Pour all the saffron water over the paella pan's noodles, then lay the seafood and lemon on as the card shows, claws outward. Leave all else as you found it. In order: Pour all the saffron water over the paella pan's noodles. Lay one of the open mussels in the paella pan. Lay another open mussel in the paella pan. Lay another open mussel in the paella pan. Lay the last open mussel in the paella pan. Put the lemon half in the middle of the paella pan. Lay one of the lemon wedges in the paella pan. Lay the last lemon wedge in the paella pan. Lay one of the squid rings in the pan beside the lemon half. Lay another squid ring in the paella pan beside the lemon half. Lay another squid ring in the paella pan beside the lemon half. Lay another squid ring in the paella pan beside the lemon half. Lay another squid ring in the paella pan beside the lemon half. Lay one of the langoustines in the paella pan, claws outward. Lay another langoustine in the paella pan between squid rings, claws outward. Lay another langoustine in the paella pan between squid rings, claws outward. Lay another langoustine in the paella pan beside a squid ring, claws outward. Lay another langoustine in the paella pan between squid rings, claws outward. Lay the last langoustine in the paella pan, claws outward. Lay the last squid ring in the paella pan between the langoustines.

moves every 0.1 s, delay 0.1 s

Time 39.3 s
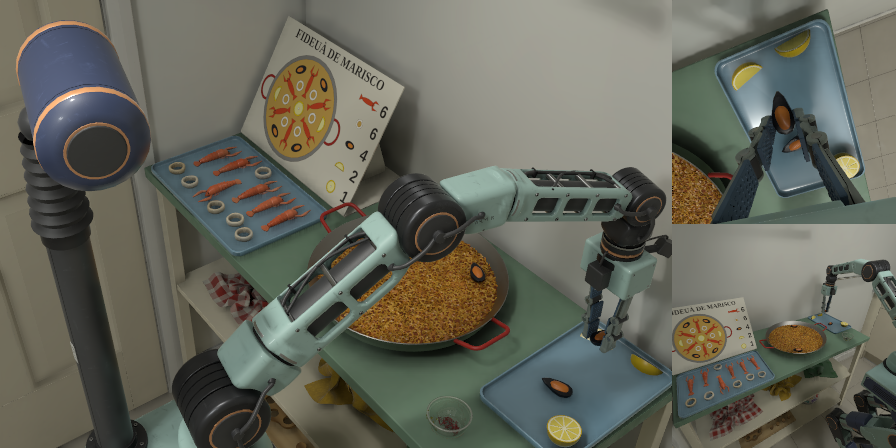C538 R609759506500600500551500414027e529674473

R468496544500515501500
R468498543500515500500
R468500543500514500500
R468500543501514501500
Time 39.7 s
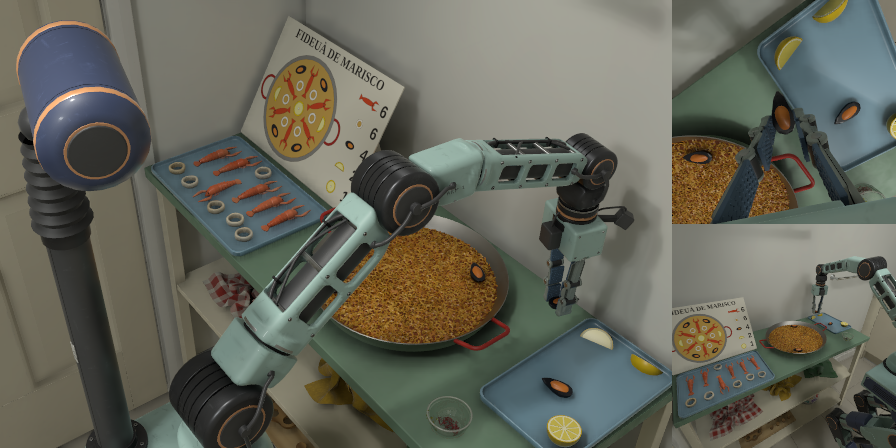C538 R593757527500600500528499404027e518670484

R468501543501514501500
R467501544500514501500
R467500544500514500500
R469500543501514500500
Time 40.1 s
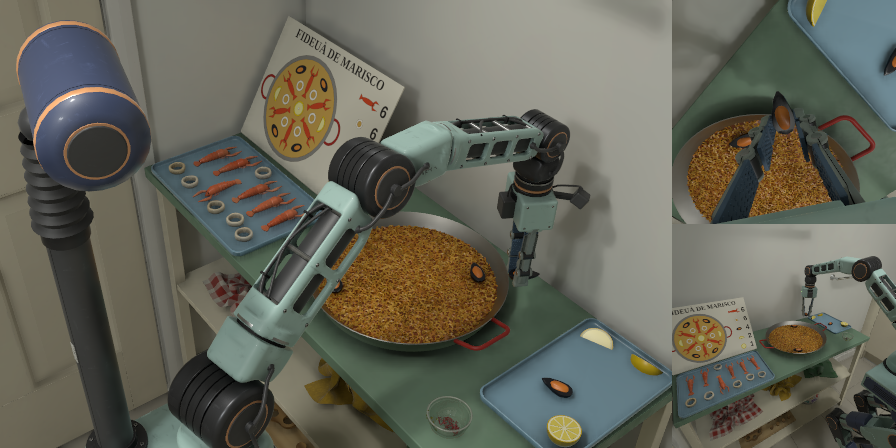C538 R581757543500600500509500400027e513671490

R468500543501515500500
R468500543500515501500
R467502544500514501500
R468504543501514500500
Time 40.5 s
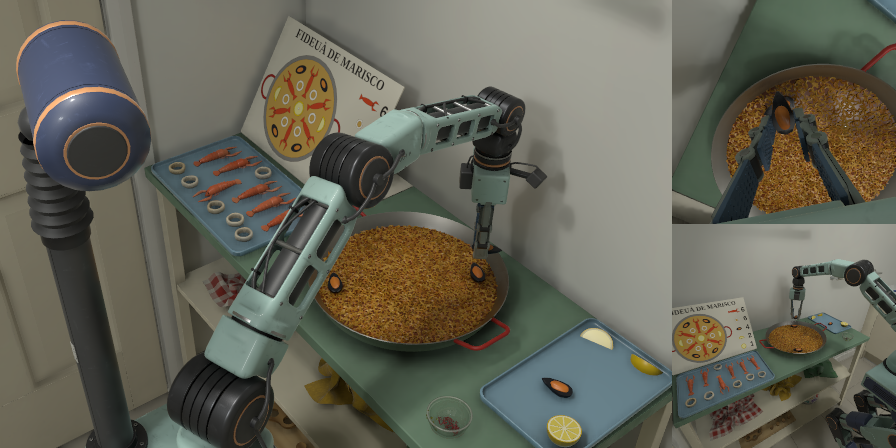C538 R567757562500600500487500401027e507675499

R469507542501514500500
R471509540500513500500
R475515536500510500500
R478521529501506500500
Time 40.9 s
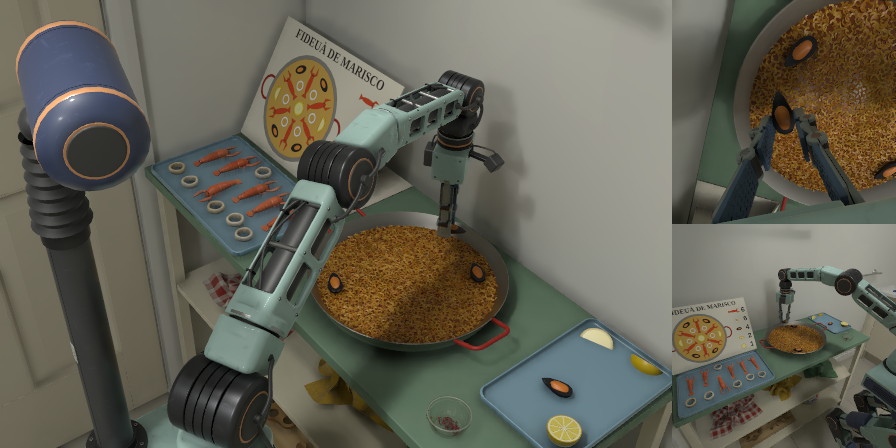C538 R551761582500600499465499406027e501688511

R486523518501503501500
R494523509
R499521504
R500515501
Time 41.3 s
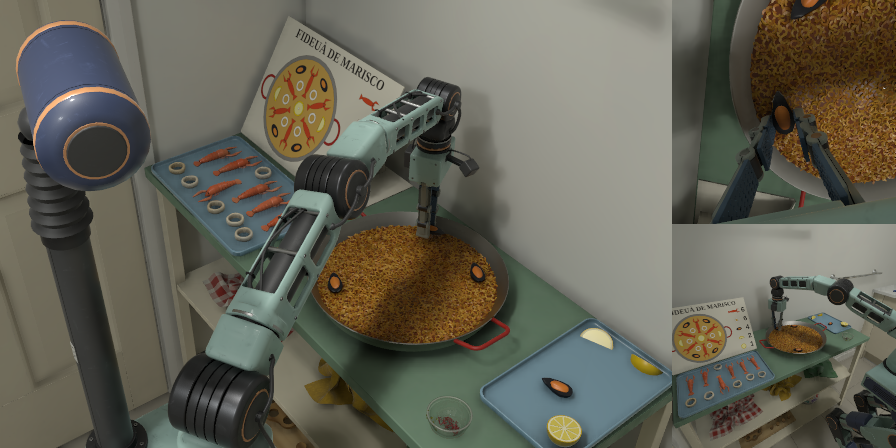C538 R546771589499600500461499408027e500694515

R500508500
R500503500
hold
hold
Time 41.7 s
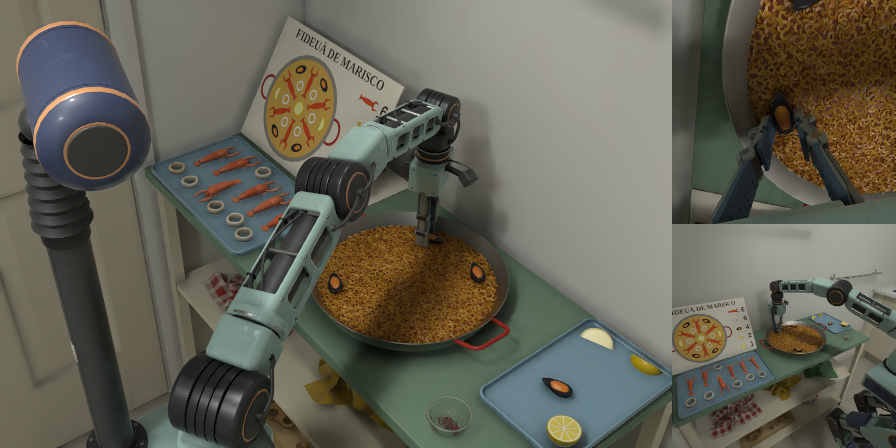C538 R546774589499600500461500408027e500694515

R500500500500501499515
hold
R500500500500500500500
hold
hold
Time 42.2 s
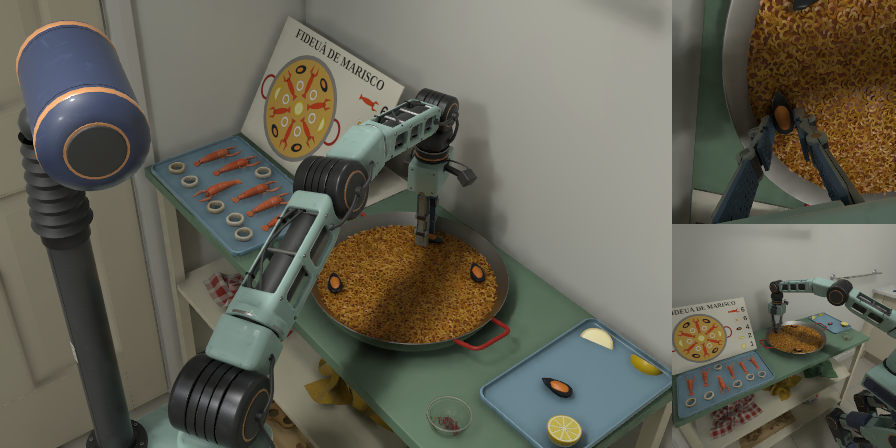C538 R546774589500600500461500408028e500694515

hold
hold
hold
R500496500
R500490500
